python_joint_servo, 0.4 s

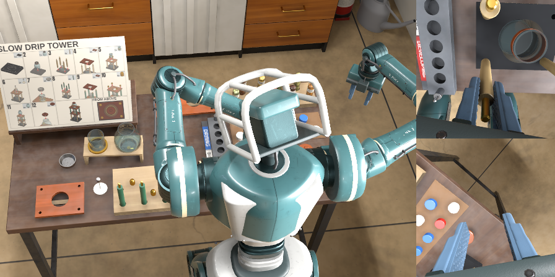R joints 110 72 -113 97 -85 85 -121, 438 -418 220, -1 0 -100, -58 -81 0, 44. L joints 96 2 -108 113 -91 70 99, 279 -53 144, -1 -1 -100, -19 -98 1, 17. Torso joints 408. Base. Camera -739 278 1708, 58 -9 -81, -12 -99 3
right.servo_j([1.912, 1.263, -1.976, 1.699, -1.478, 1.486, -2.112])
right.gripper.move(0.044)
left.servo_j([1.683, 0.037, -1.892, 1.971, -1.583, 1.224, 1.723])
left.gripper.move(0.017)
torso.move(0.408)
base.move(0.000, 0.000, 0.000)

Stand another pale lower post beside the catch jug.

left.servo_j([1.670, 0.024, -1.930, 1.958, -1.607, 1.193, 1.729])
left.gripper.move(0.000)
